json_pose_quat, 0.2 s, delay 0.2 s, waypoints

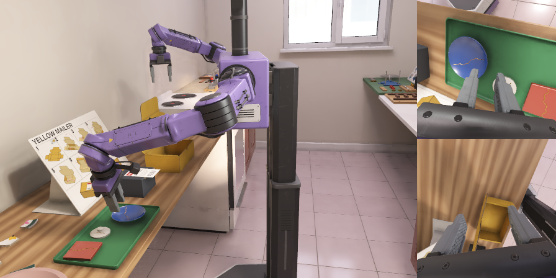R 409 -331 1192, 0 0 -100, -97 -23 0, 70. L 444 434 935, -6 -33 -94, 17 93 -34, 29. Base. Camera 110 1423 1439, 5 -95 -30, -100 -4 -5
{"right": {"position": [0.409, -0.331, 1.192], "rotation": [0.001, 0.785, -0.620, 0.002], "gripper": 0.070}, "left": {"position": [0.444, 0.434, 0.935], "rotation": [0.016, -0.088, -0.981, 0.172], "gripper": 0.029}, "base": [0.000, 0.000, 0.000]}

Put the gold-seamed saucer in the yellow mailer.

{"right": {"position": [0.410, -0.331, 1.192]}, "left": {"position": [0.445, 0.409, 0.875], "rotation": [0.014, -0.086, -0.981, 0.171], "gripper": 0.026}, "base": [0.000, 0.000, -0.001]}
